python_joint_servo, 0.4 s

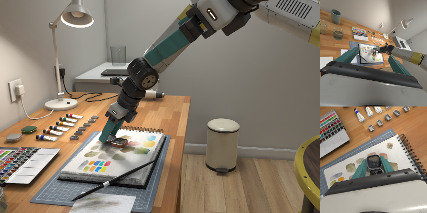R joints 25 56 16 84 104 -20 63, 796 -337 51, 50 -16 -85, -29 -96 0, 47. L joints -8 -5 -3 136 93 24 87, 550 15 400, 67 -55 -50, -39 -83 40, 110. Camera 498 542 445, 13 -94 -30, -99 -14 0
right.servo_j([0.429, 0.969, 0.287, 1.465, 1.819, -0.352, 1.106])
right.gripper.move(0.047)
left.servo_j([-0.137, -0.084, -0.044, 2.367, 1.627, 0.411, 1.515])
left.gripper.move(0.110)

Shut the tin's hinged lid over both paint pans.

right.servo_j([0.372, 0.933, 0.176, 1.604, 1.010, -0.285, 1.973])
right.gripper.move(0.042)
left.servo_j([-0.137, -0.084, -0.044, 2.367, 1.627, 0.411, 1.514])
